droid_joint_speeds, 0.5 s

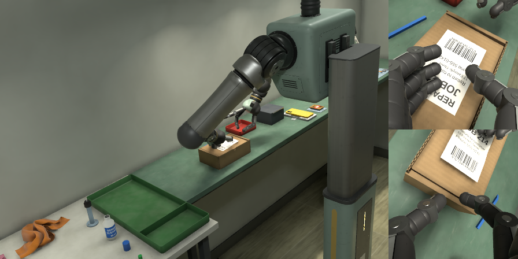R joints 75 48 -116 93 -21 14 95, 519 -127 965, 10 65 -75, 75 44 49, 15, tips 0 -18 145, 23 98 133, 0 15 147, -23 100 132. L joints 32 41 -69 93 -22 -1 135, 515 12 953, 32 -77 -55, -90 -43 7, 29, tips 0 24 145, 23 -22 146, 0 -22 146, -23 -21 146. Torso joints 940. Base. Camera -737 1266 1798, 69 -60 -40, -69 -72 -11

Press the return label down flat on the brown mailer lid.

[-0.57, 0.11, 0.28, -0.28, 0.42, 0.26, 0.61, 0.89, 0.000, 0.000, 0.000, 0.000, 0.000, 0.000, 0.000, 0.000, 0.000, 0.000, 0.001, -0.001, 0.00, 0.00, 0.01, 0.01, -0.01, 0.00, 0.01, 0.77, 0.000, 0.000, 0.000, 0.000, 0.000, 0.000, 0.000, 0.000, 0.000, 0.000, -0.002, -0.001, 0.000, 0.000, 0.000, 0.000]
